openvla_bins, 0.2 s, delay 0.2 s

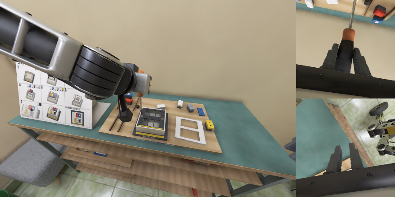R 382 138 255, 0 79 61, -50 53 -68, 18. L -30 -49 357, 21 -5 98, -97 -16 20, 32. Base. Camera 1206, 0 -79 -61

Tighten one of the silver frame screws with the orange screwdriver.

128 128 128 128 128 128 41 128 129 129 129 87 96 52 128 128 128
